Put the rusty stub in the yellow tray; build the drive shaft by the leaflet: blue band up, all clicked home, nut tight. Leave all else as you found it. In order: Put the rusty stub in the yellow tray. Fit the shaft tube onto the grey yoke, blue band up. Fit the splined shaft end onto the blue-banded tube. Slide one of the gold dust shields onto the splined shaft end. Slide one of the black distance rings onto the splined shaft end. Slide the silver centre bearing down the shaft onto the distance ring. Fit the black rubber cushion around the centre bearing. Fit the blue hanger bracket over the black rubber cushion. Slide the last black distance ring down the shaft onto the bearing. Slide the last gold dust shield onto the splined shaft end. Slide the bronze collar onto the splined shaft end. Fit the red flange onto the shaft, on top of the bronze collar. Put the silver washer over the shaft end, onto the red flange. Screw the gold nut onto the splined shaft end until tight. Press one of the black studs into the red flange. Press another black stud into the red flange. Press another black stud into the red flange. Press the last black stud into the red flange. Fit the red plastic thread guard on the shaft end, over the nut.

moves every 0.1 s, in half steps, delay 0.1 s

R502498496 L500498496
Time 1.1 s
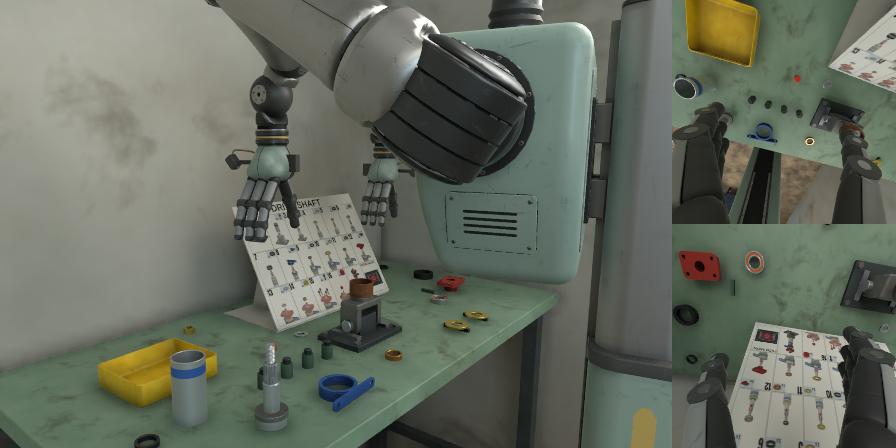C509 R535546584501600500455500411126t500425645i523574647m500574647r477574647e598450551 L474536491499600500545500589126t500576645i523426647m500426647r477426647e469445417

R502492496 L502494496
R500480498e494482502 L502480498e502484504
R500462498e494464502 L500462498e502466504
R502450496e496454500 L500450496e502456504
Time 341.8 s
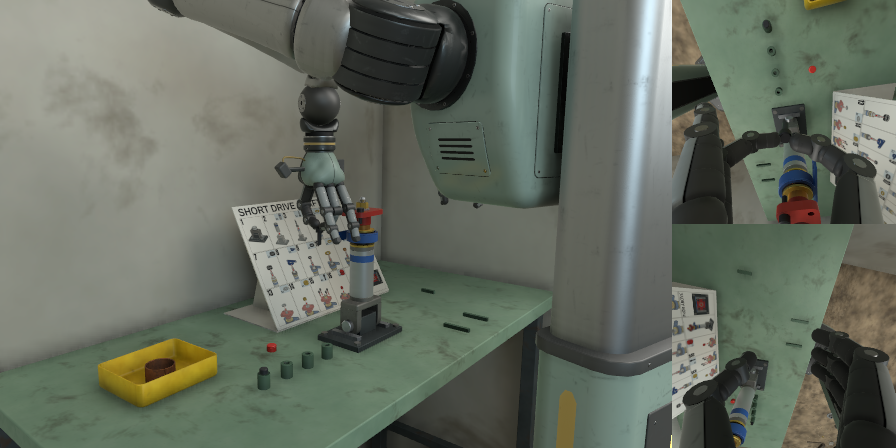C509 R579533564500600500590500457063t500459644i523540646m500540646r477539647e647437547 L497534500500600500442500582009t500515629i523416643m500489631r477420645e448437451

L530418552500512500500e551438522
L534428555500512500500
L536442557500512500500
L532474554500510500500
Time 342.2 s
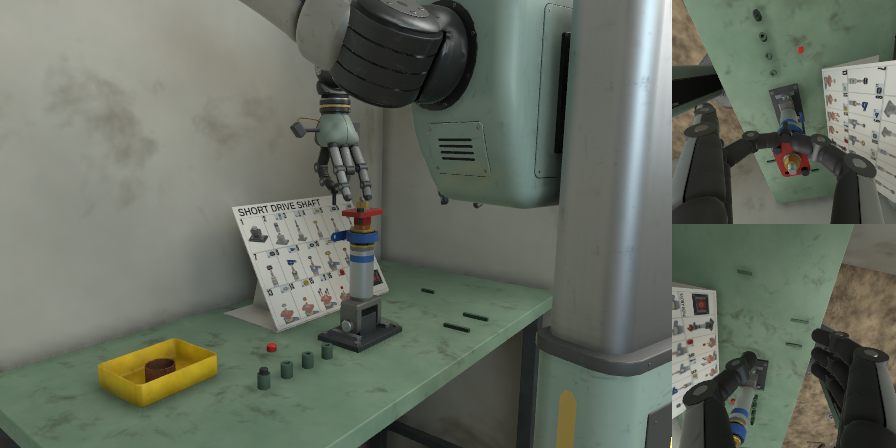C509 R579533564500600500590500457063t500459644i523540646m500540646r477539647e647437547 L503520511500600500449500586009t500515629i523416643m500489631r477420645e456427455

L529502548500508500500
L520520532500506500500
L507524513502504500500
L500514500
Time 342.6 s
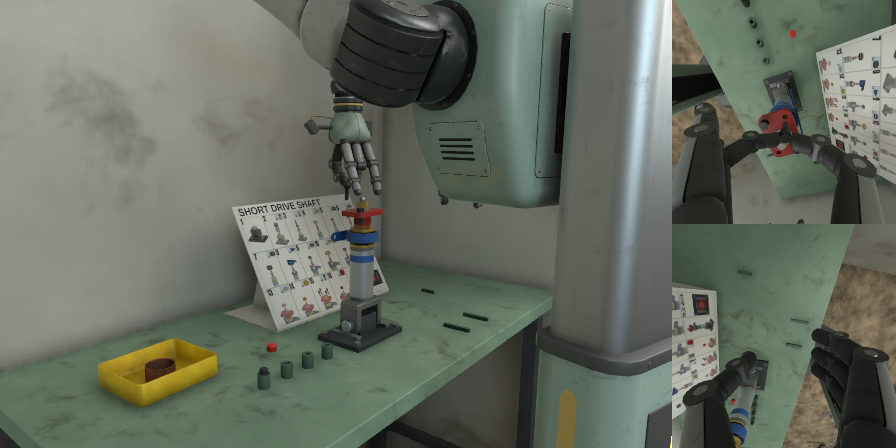C509 R579534564500600500590500457063t500459644i523540646m500540646r477539647e647437547 L509521521499600499454500589009t500515629i523416643m500489631r477420645e464427464

hold
L500498496
hold
hold
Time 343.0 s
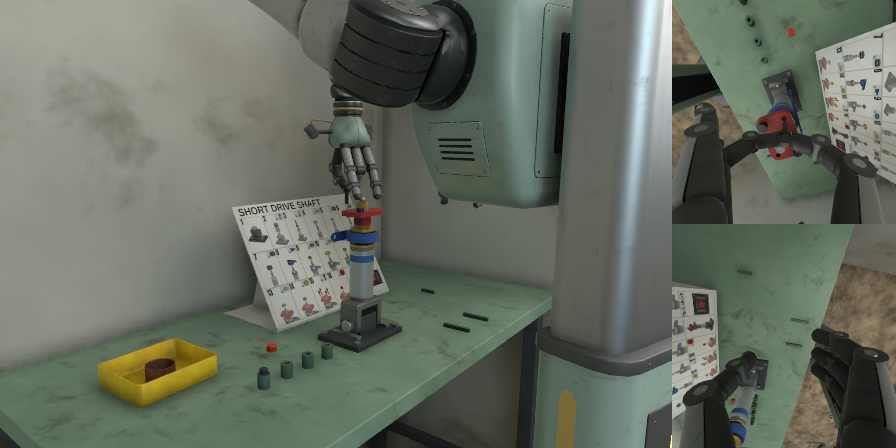C509 R579533564500600500590500457063t500459644i523540646m500540646r477539647e647437547 L509522520499600500454500589009t500515629i523416643m500489631r477420645e464428464

hold
L500510496500500498500
L500518494500500496500
L498520494
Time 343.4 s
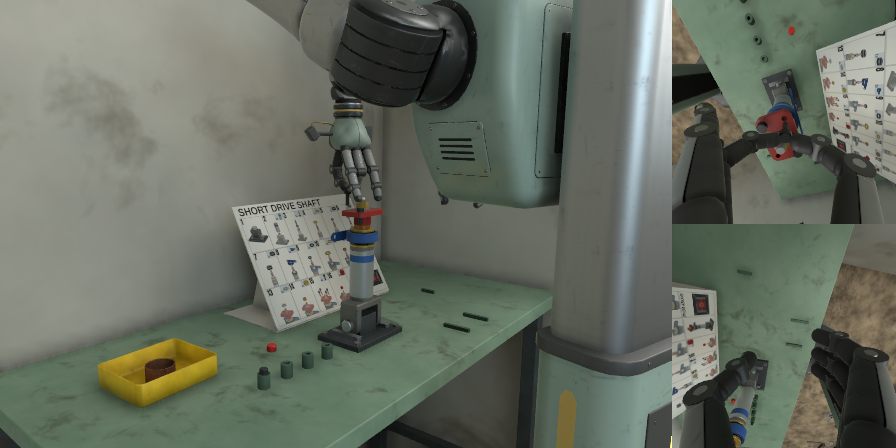C509 R579533564500600500590500457063t500459644i523540646m500540646r477539647e647437547 L509524520500600500454500589009t500515629i523416643m500489631r477420645e464429465

L498514496
L500506496
hold
hold
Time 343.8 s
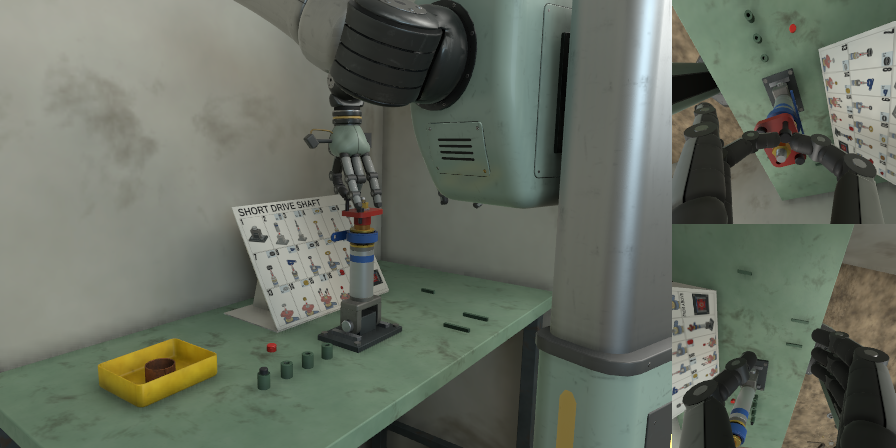C509 R579533564500600500590500457063t500459644i523540646m500540646r477539647e647437547 L509527520501600500454501589009t500515629i523416643m500489631r477420645e463431465

hold
L498500498
hold
L500508498
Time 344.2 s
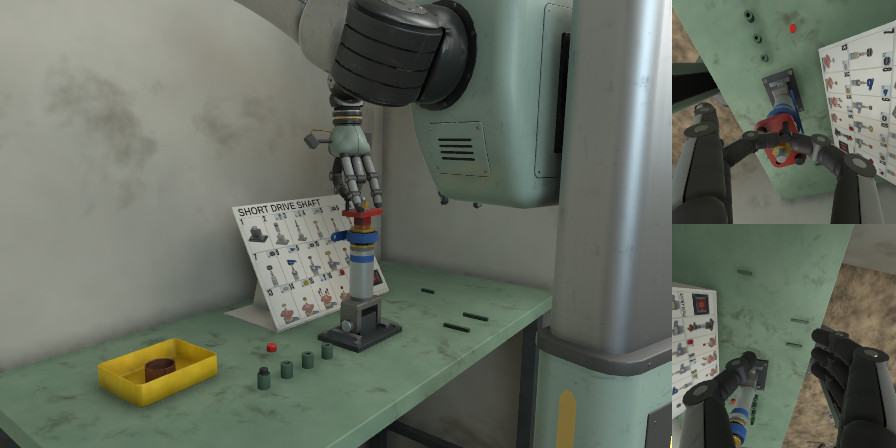C509 R579533564500600500590500457063t500459644i523540646m500540646r477539647e647437547 L509527520501600500454501589009t500515629i523416643m500489631r477420645e463431465

L500516496
L498522496e501510508
L498524496498500498500e501510508
L500518498
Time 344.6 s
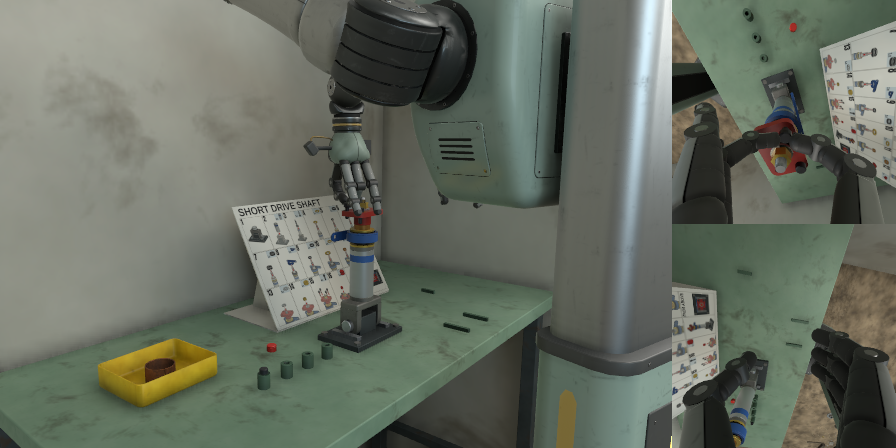C509 R579533564500600500590500457063t500459644i523540646m500540646r477539647e647437547 L509531520502600499454501589009t500515629i523416643m500489631r477420645e463433466

L500514498500500500500
L500516496
L500518496
L500518496
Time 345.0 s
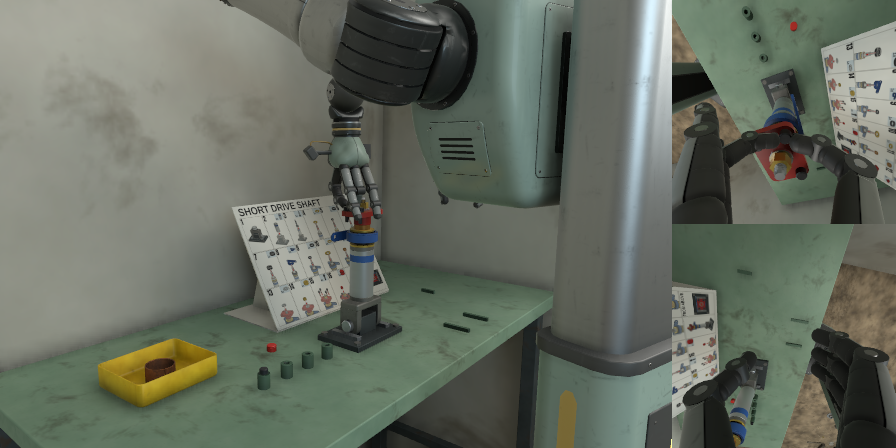C509 R579533564500600500590500457063t500459644i523540646m500540646r477539647e647437547 L509532520501600500454501589009t500515628i523416643m500488629r477420645e463433467

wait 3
L502508496
L502502496
L502496496
L502492496
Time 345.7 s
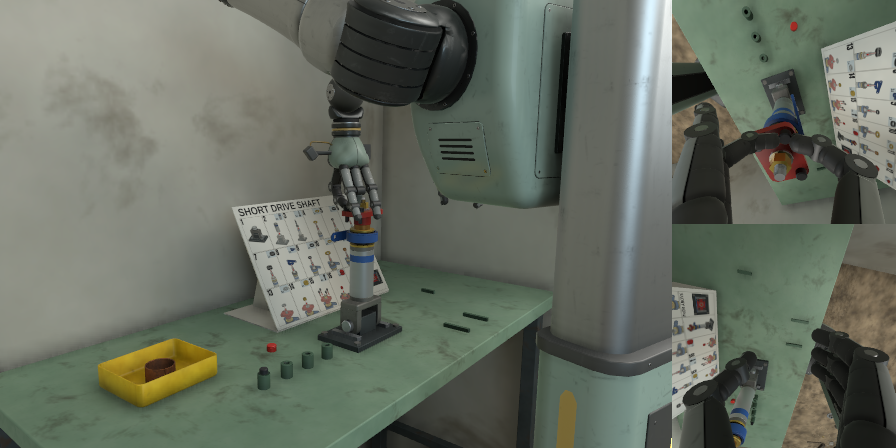C509 R579534564500600500590500457063t500459644i523540646m500540646r477539647e647437547 L509532520501600499454501589009t500515628i523416643m500488629r477420645e463434467

L502492498
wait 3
L500498496
hold
hold
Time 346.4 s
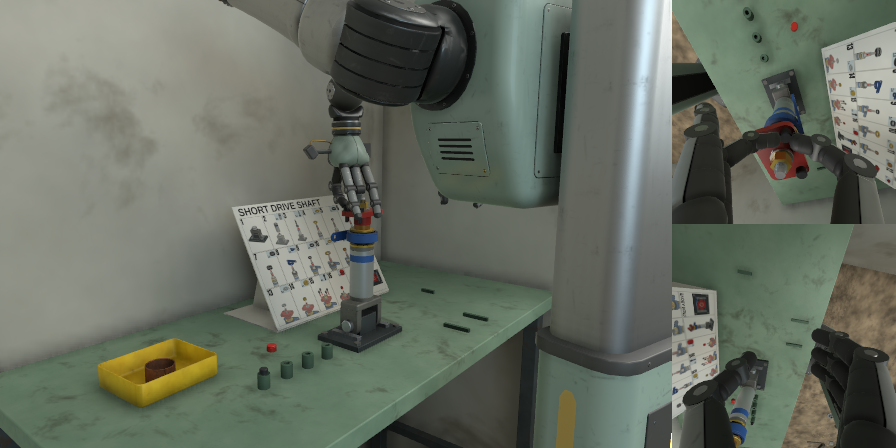C509 R579533564500600500590500457063t500459644i523540646m500540646r477539647e647437547 L509532520502600499454502589009t500515629i523416643m500489631r477420645e463433467

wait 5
Lt500496498i500497498m500506497r500501500
Lt500499499i500499499m500502499r500501500
Lt500501500i500499500m500499500r500499500
Lr500499500
Lt500501500m500498500
Lt500502500m500498500
Lt500504500i500496498m500495500r500496498
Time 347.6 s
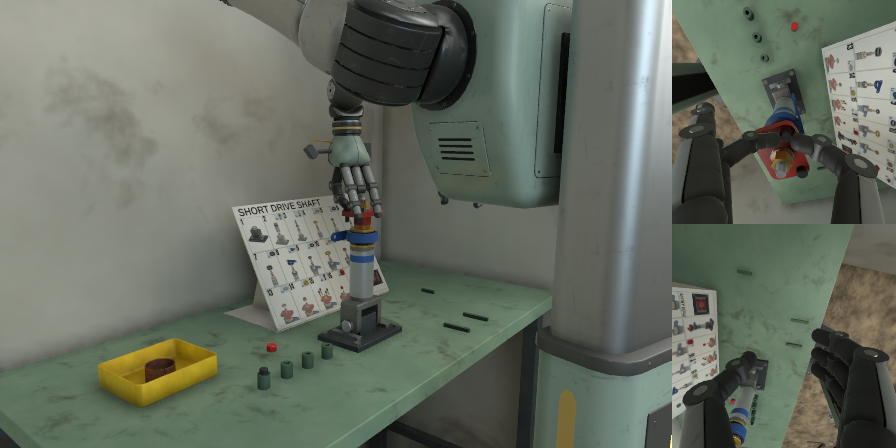C509 R579533564500600500590500457063t500459644i523540646m500540646r477539647e647437547 L509532520502600499454502589010t500516629i523416643m500488631r477420645e463433467

Li500492495r500491495
Lt500502500i500488492r500488493
Li500491494r500488492
L498496498i500495496m500498500r500490493
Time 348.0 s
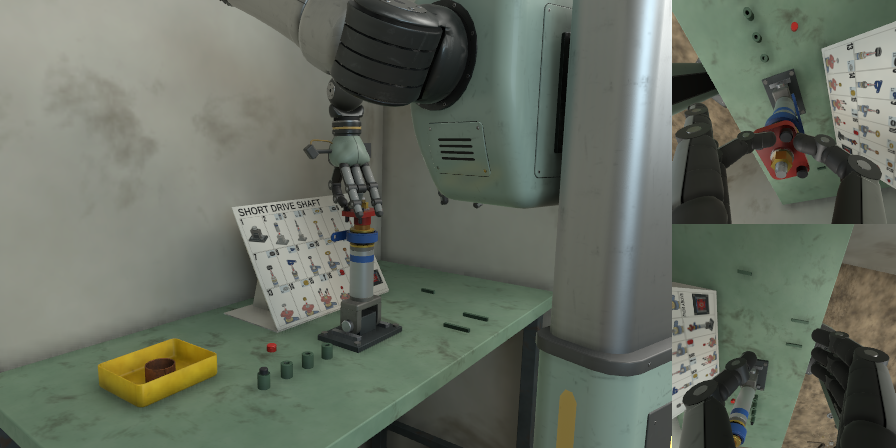C509 R579533564500600500590500457063t500459644i523540646m500540646r477539647e647437547 L509532520502600499454502589018t500519629i523410639m500484631r477413641e463433467

L500480498t500502500i500492494m500497500r500491493
L500460498t500501500m500498500r500492493
L500446496t500502500i500493494m500498500r500494495
L496448494
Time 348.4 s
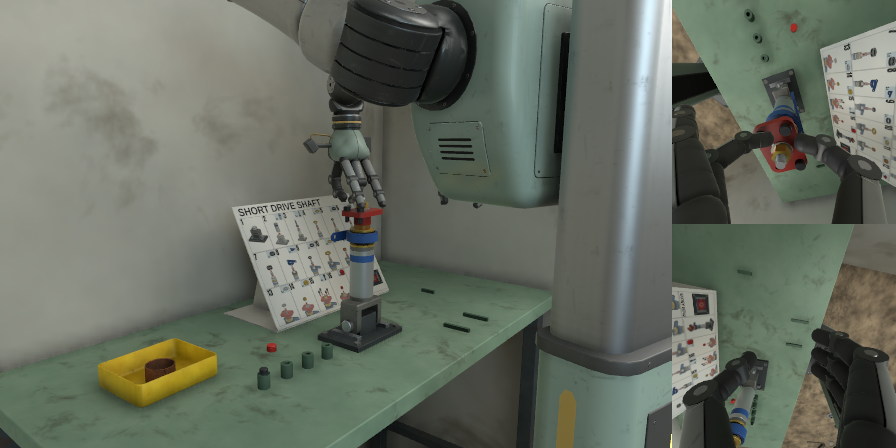C509 R579533564500600500590500457063t500459644i523540646m500540646r477539647e647437547 L509527520501600499454501589021t500520629i523402633m500481631r477401633e463431465

L487474479
L479506462500502500500
L468538446500504500500
L459560435500504500500
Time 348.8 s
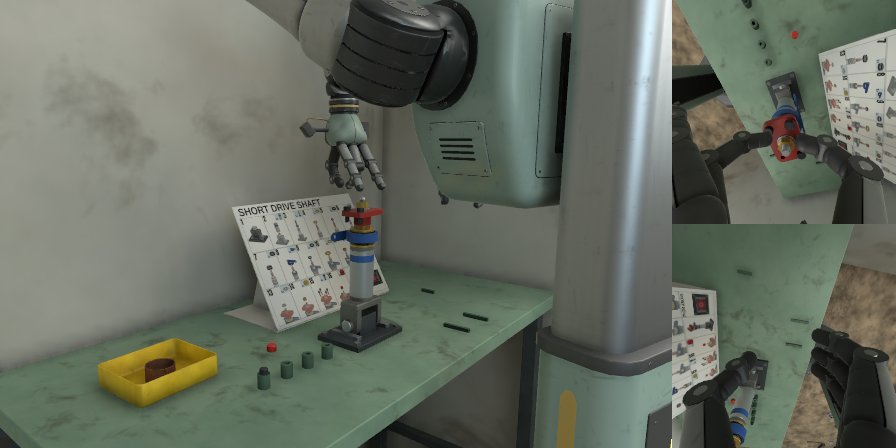C509 R579533564500600500590500457063t500459644i523540646m500540646r477539647e647437547 L507522516501600499455501589023t500521629i523398629m500480631r477397629e460428460

L457570431500504500500e452534464
L457574429500504500500e453536462
L459574429502504500500e455542463
L459576429502504500500e457544461
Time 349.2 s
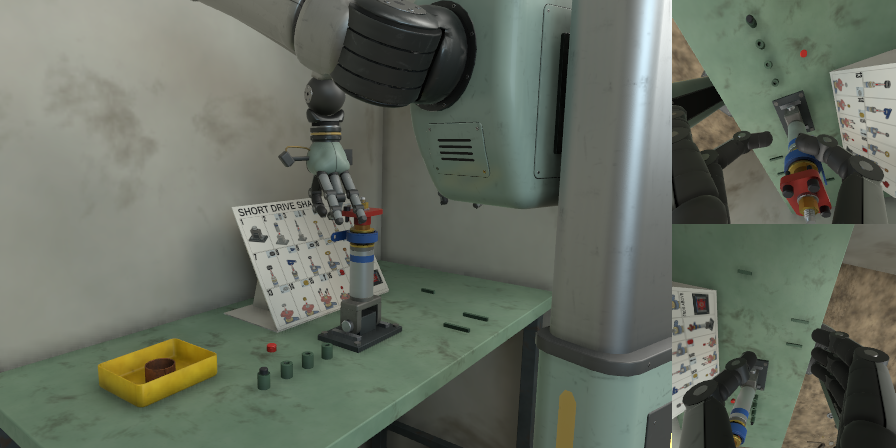C509 R579533564500600500590500457063t500459644i523540646m500540646r477539647e647437547 L497537502501600499458501591023t500521629i523398629m500480631r477398629e450435452

L457576431500504500500e461548461
L457576431500504500500
L459574433500504500500
L459574431e460574443
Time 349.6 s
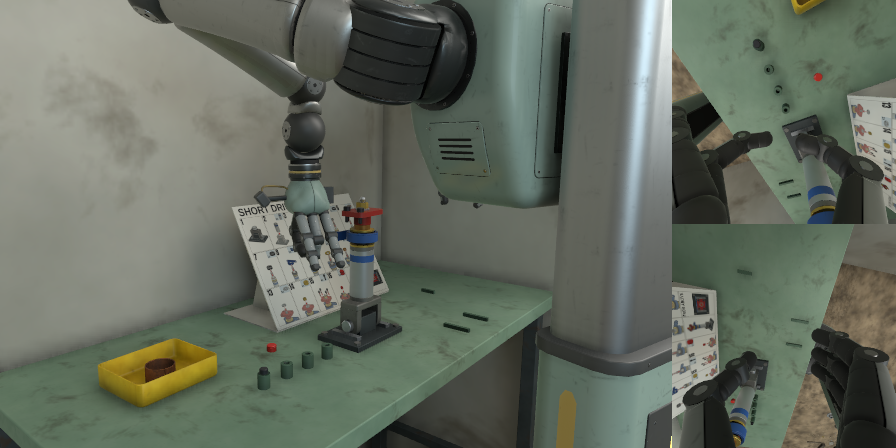C509 R579533564500600500590500457063t500459644i523540646m500540646r477539647e647437547 L488554488501600500460501592023t500521629i523398629m500480631r477398629e440446443

L459574431502504502500e459588431
L459574431502504502500e466584423
L460570437502504500500e476576420
L466562443e483562429
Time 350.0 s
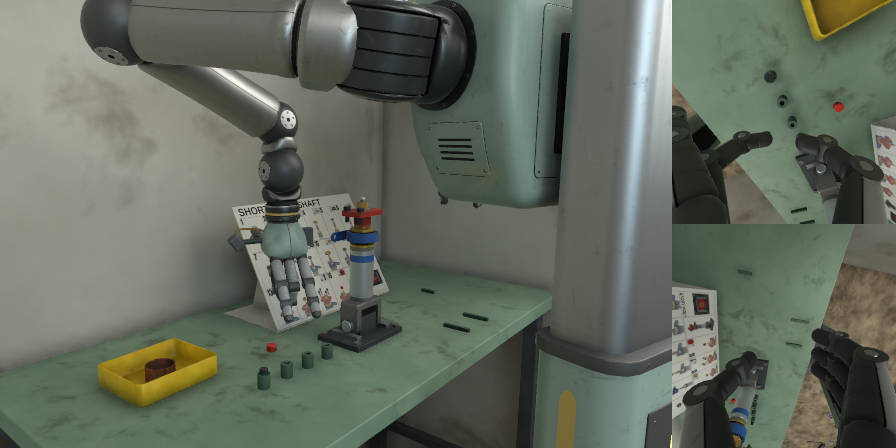C509 R579533564500600500590500457063t500459644i523540646m500540646r477539647e647437547 L478571473500600500463500593023t500521629i523398629m500480631r477398629e432463428

L477544458500502502500e493538453
L486526475
L495510490
L500502496500500500500
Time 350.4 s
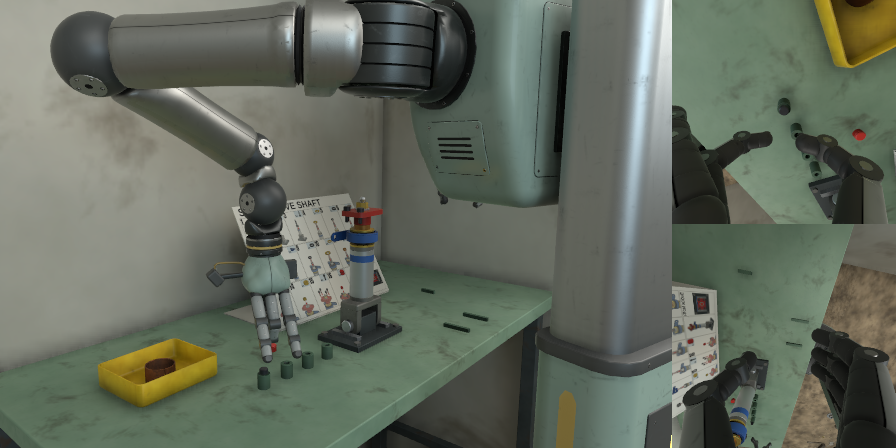C509 R579533564500600500590500457063t500459644i523540646m500540646r477539647e647437547 L472581464500600500465500594023t500521629i523398629m500480631r477398629e430472417

hold
hold
L498514498
L496532498e500526500
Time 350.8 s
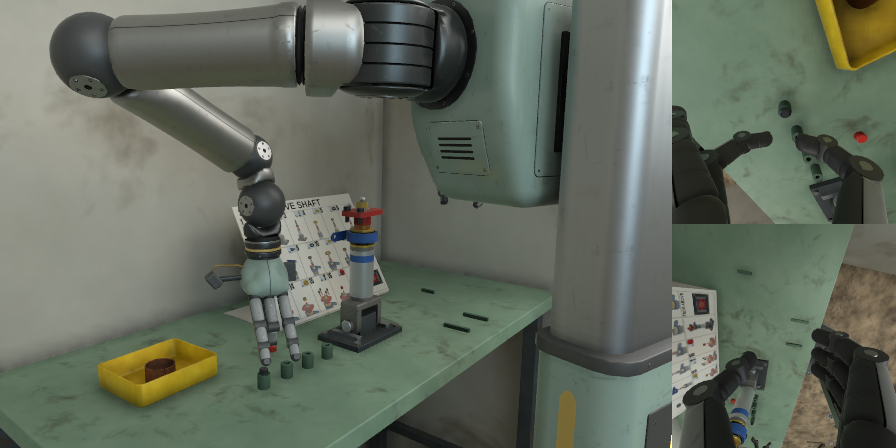C509 R579533564500600500590500457063t500459644i523540646m500540646r477539647e647437547 L472582464500600500465500594023t500521629i523398629m500480631r477398629e430472416

L496546496e502540498
L496552496
L498542498
L500528498
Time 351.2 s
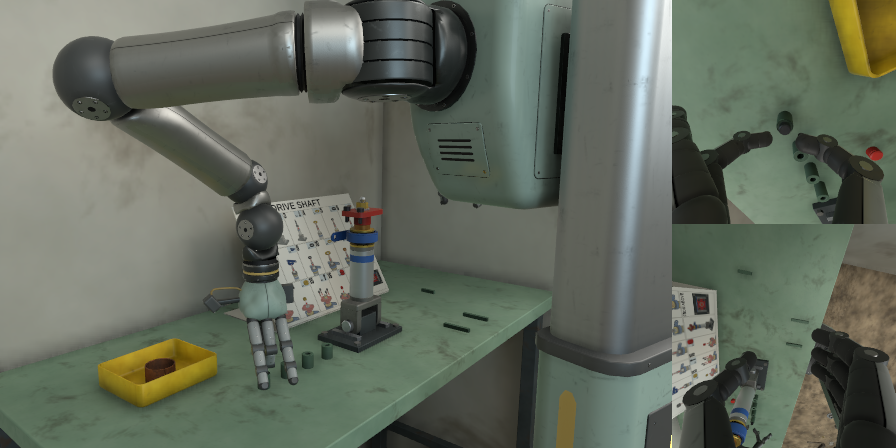C509 R579533564500600500590500457063t500459644i523540646m500540646r477539647e647437547 L471592463500600500465500594023t500521629i523398629m500480631r477398629e430479416

L502512498
hold
L500498498
Lt500497500m500502500
Lt500494500m500505500
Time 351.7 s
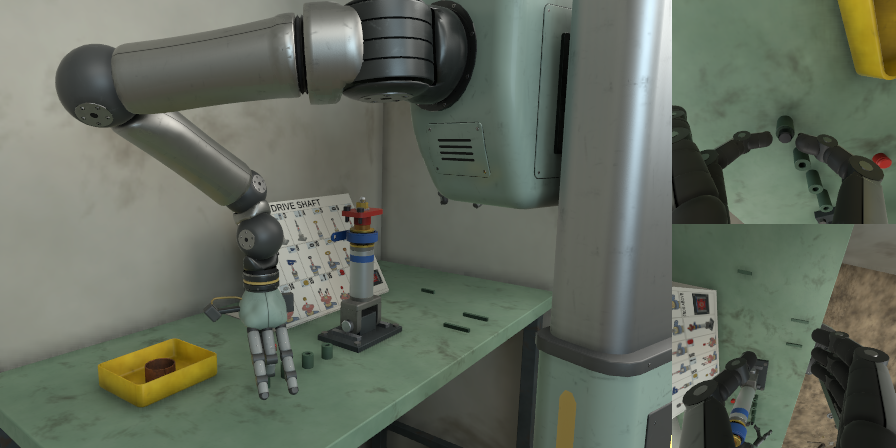C509 R579533564500600500590500457063t500459644i523540646m500540646r477539647e647437547 L471595463500600500465500594023t500521629i523398629m500480631r477398629e430481417

Lm500505500
Lm500505500
Lt500497500m500506500
Lt500497500m500505500
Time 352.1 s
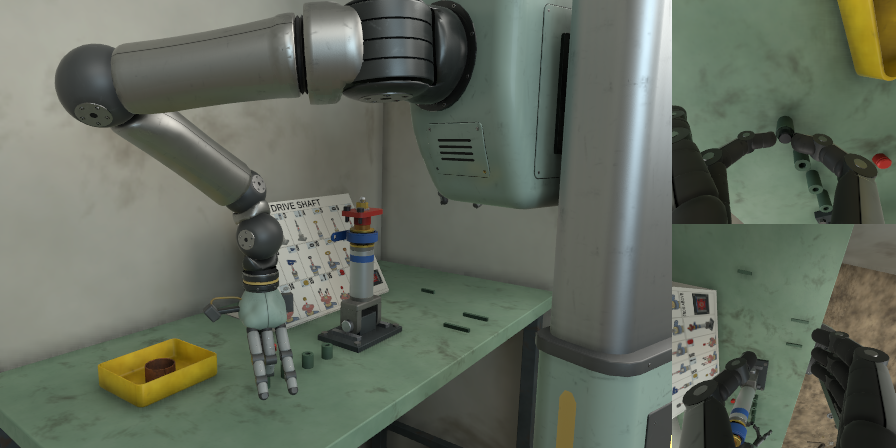C509 R579533564500600500590500457063t500459644i523540646m500540646r477539647e647437547 L471595463500600500465500594014t500516629i523398629m500485631r477398629e430481417

Lt500497500m500506500
Lt500501500m500502499
Lt500499498i500502502m500505497r500501501
Lt500498498i500506505m500506496r500504503
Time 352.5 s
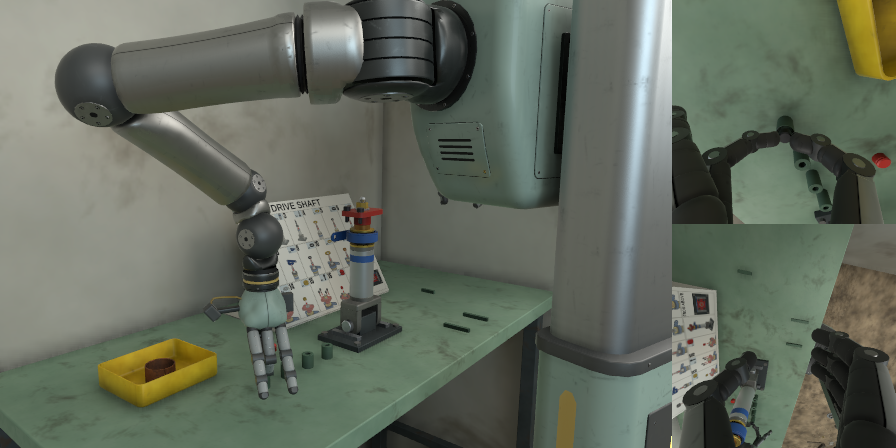C509 R579533564500600500590500457063t500459644i523540646m500540646r477539647e647437547 L471595463500600500465500594009t500515629i523398629m500488632r477398629e430481416

Lt500496498m500506497r500506505
Li500506505r500506505
Li500506505m500506497r500506505
Lt500495497i500507505m500507496r500506505
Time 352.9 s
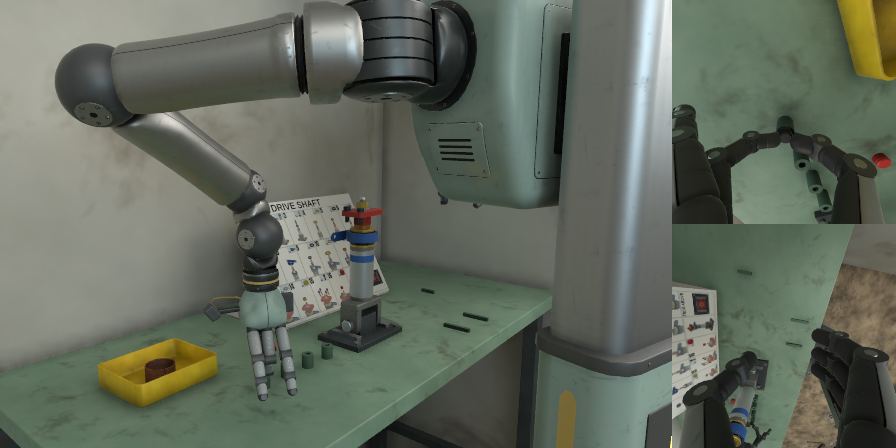C509 R579533564500600500590500457063t500459644i523540646m500540646r477539647e647437547 L471595463500600500465500594009t500516629i523404634m500489631r477403634e430481416

Lm500508496r500507505
hold
Li500505503
Li500506504r500503502
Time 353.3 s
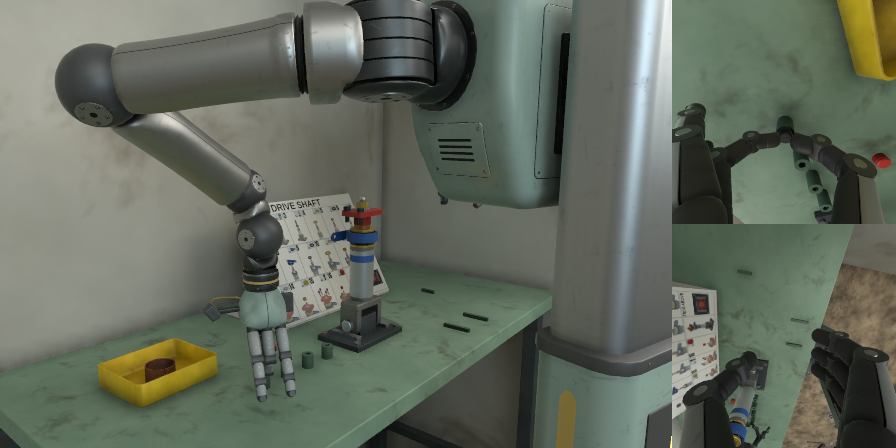C509 R579533564500600500590500457063t500459644i523540646m500540646r477539647e647437547 L471595463500600500465500594009t500515629i523411639m500489631r477411640e430481416

L502502500
hold
hold
L502490500
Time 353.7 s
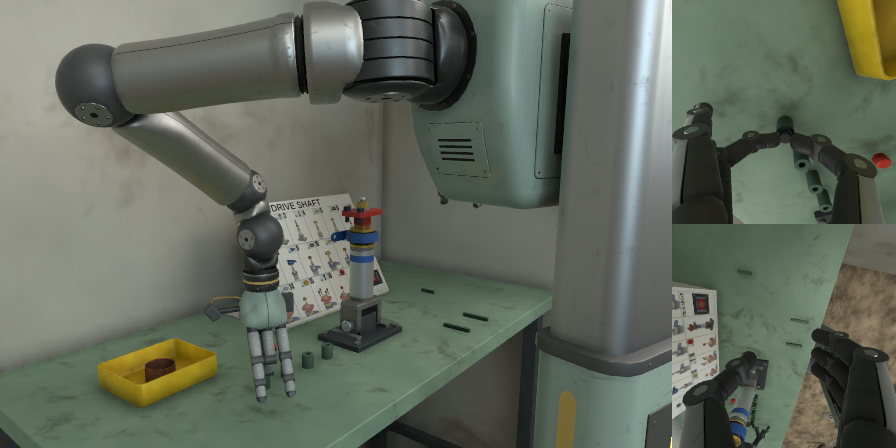C509 R579533564500600500590500457063t500459644i523540646m500540646r477539647e647437547 L471595463500600500465500594009t500515629i523416643m500489631r477413641e430481417

L500480500
L500470498
L502466500
L506454504
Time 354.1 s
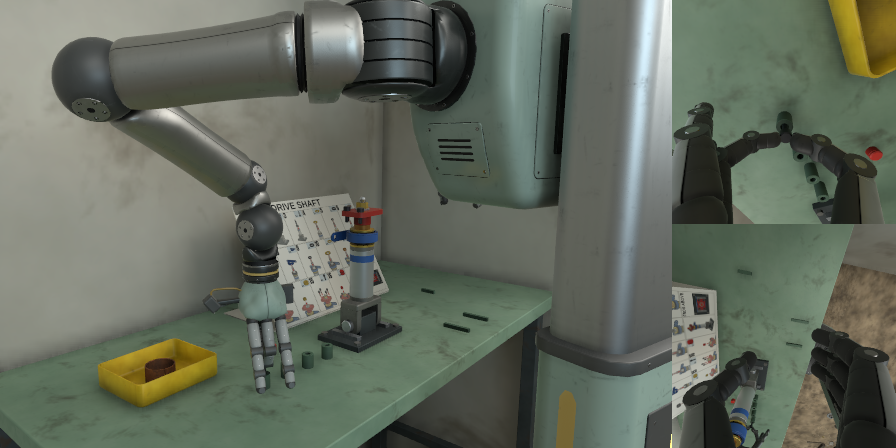C509 R579533564500600500590500457063t500459644i523540646m500540646r477539647e647437547 L471590463500600500465500594008t500515629i523416643m500489631r477413641e430479415

L513438511500502500500
L524422526500504500500
L533412539500504500500e506450553
L539410547498504500500
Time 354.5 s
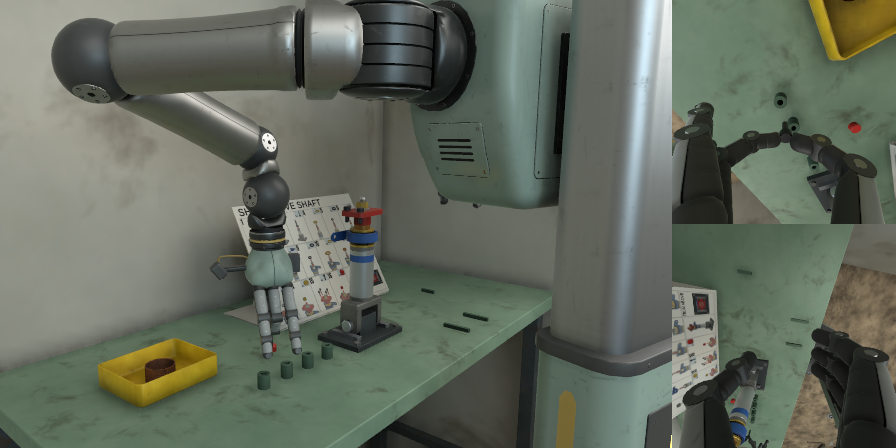C509 R579533564500600500590500457063t500459644i523540646m500540646r477539647e647437547 L475576468500600501467500594008t500515629i523416643m500489631r477413641e430474417

L543410549498504500500
L545410549500504500500e523426570
L543410549500504500500e533406569
L543412549500504500500e538406559
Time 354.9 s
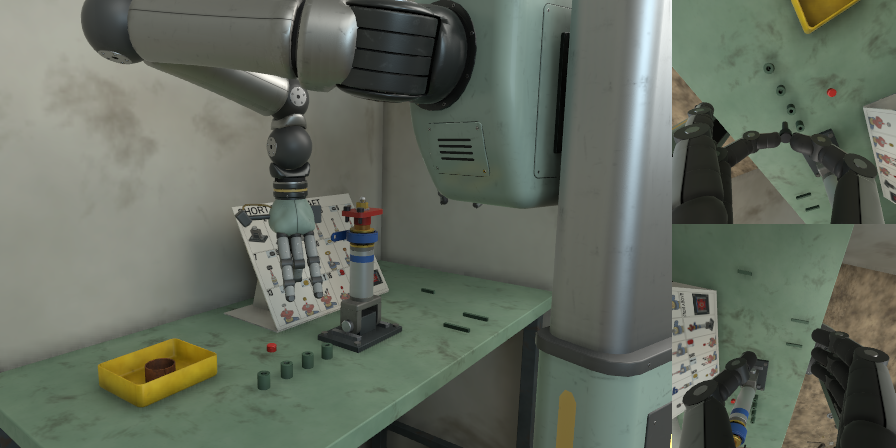C509 R579533564500600500590500457063t500459644i523540646m500540646r477539647e647437547 L484556479500600501469500595008t500515629i523416643m500489631r477413641e433460431

L543414547500504500500e537426547
L543410549500504500500e543424541
L542410551498504500500e549420538
L542412551500504500500e550430534
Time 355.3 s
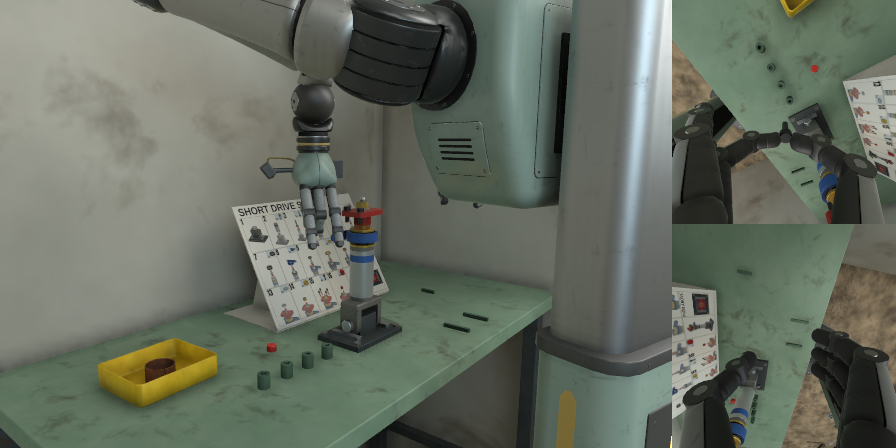C509 R579533564500600500590500457063t500459644i523540646m500540646r477539647e647437547 L493537490500600500472500596008t500515629i523416643m500489631r477413641e441441442

L544416551500504500500e546444531
L548420556500504498500e556440532
L552430562500504498500e567438537
L557444568500504500500e571456549
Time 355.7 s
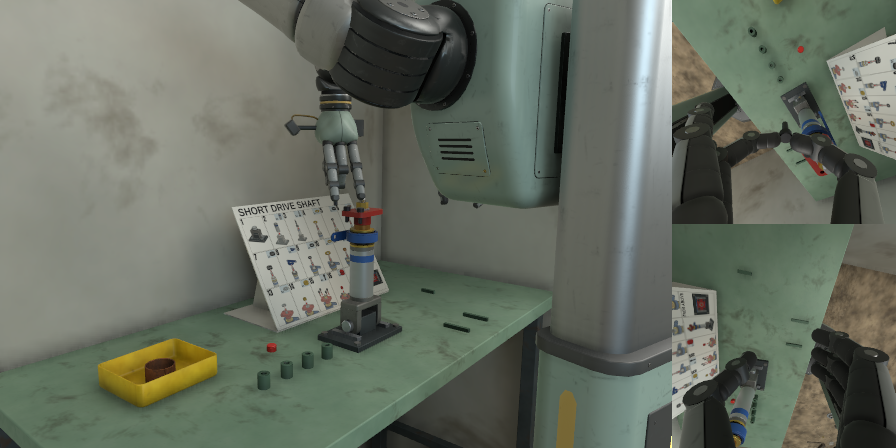C509 R579533564500600500590500457063t500459644i523540646m500540646r477539647e647437547 L505517504500600500475500597008t500515629i523416643m500489631r477413641e457423451

L563458577500504500500e572476561
L566484579500504500500e571494569
L565506577502504500500
L552530560502504500500
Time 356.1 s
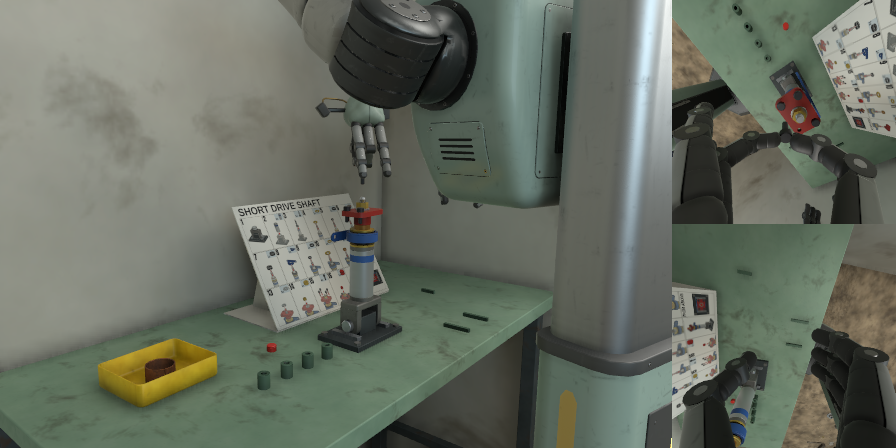C509 R579533564500600500590500457063t500459644i523540646m500540646r477539647e647437547 L518512519500600499478501598008t500515629i523416643m500489631r477413641e469419461

L537546543
L519544519502502498500
L506532504
L500516498
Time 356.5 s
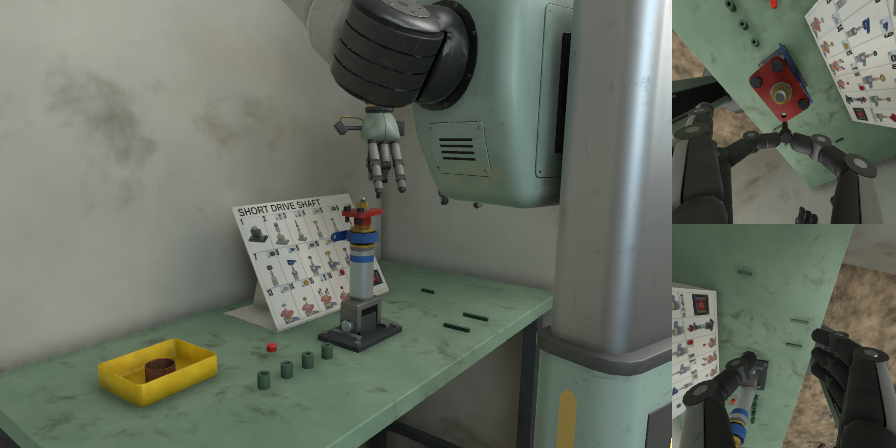C509 R579534564500600500590500457063t500459644i523540646m500540646r477539647e647437547 L525521528500600499480501598008t500515629i523416643m500489631r477413641e478425472

L500504496
L500500496
hold
hold
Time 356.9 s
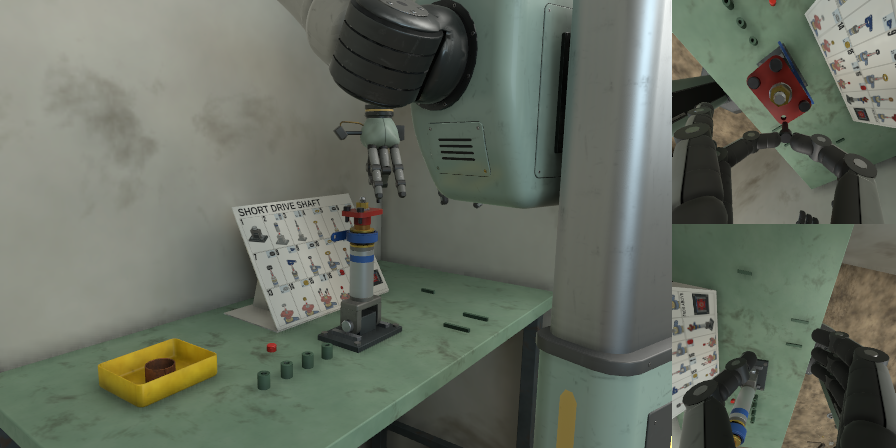C509 R579533564500600500590500457063t500459644i523540646m500540646r477539647e647437547 L525523528500600500480500598008t500515629i523416643m500489631r477413641e478426473

hold
L498498494
L496498494i500499499m500507497
hold
hold
